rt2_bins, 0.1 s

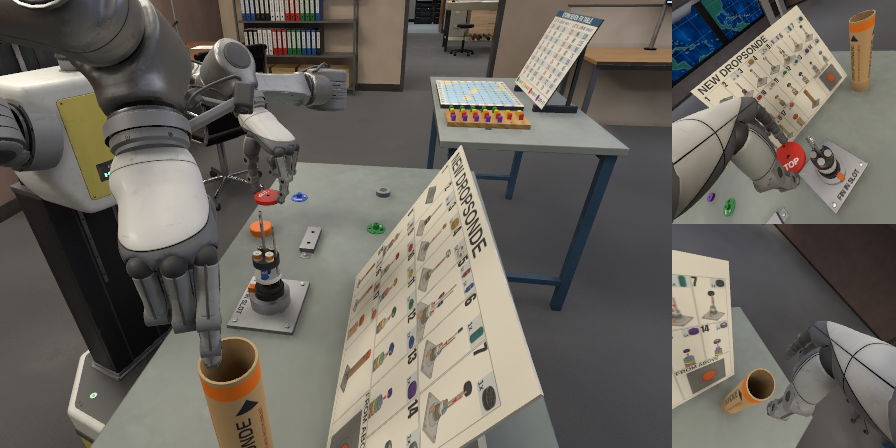R 712 -385 312, 0 0 -100, 70 -71 0, 48, tips 11 7 134, 16 95 135, 7 47 80, -11 43 71. L 535 -30 235, -2 -12 -99, -99 13 1, 32, tips 12 -13 134, 17 -75 136, 7 -47 71, -11 -45 64. Base. Camera 933 -574 566, -37 77 -52, 90 43 -1

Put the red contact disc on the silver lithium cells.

0 128 128 128 128 128 128 137 128 128 128 128 128 128 128 128 128 128 128 128 130 119 131 129 126 140 213 128 128 128 128 128 128 128 128 128 128 128 128 128 128 128
